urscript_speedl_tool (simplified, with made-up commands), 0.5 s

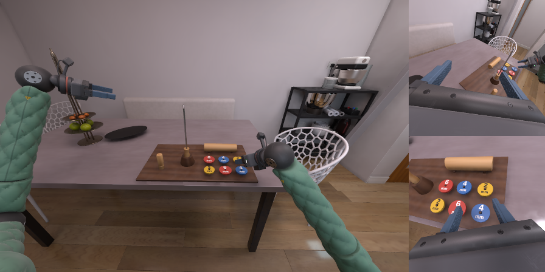R 188 393 514, -26 64 72, 94 0 34, 68. L -412 109 619, 76 31 57, 58 7 -81, 110. Camera 493, 0 46 89, 100 0 0

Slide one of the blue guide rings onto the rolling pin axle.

right: speedl(in_tool([-0.027, 0.001, 0.035, 0.00, 0.00, 0.00]), a=5)
right: rq_move(97)
left: speedl(in_tool([0.000, 0.000, 0.000, 0.00, 0.00, 0.00]), a=5)
left: rq_move(0)
